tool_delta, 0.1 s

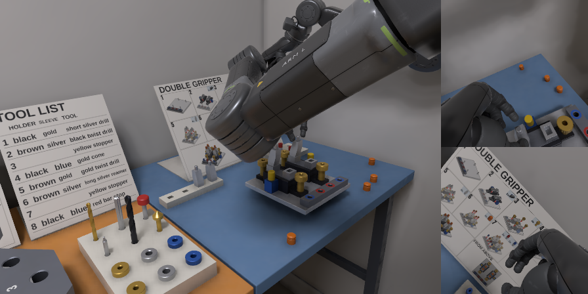R 156 173 997, 0 100 0, -80 0 60, 20, tips 15 29 124, 24 64 126, 6 65 125, -10 41 66, -21 39 59. L 187 272 785, 20 95 -24, -76 0 -65, 15, tips 15 -25 124, 15 -68 126, 6 -43 74, -10 -41 66, -21 -39 59. Base. Camera 425, -2 36 93, 100 4 0

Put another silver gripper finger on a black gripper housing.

R500500500500500500501t500500500m500499500r500500499l500500500 L497512465500496500501t500500500i500500500m500500500r500500500l500500499 B500500500
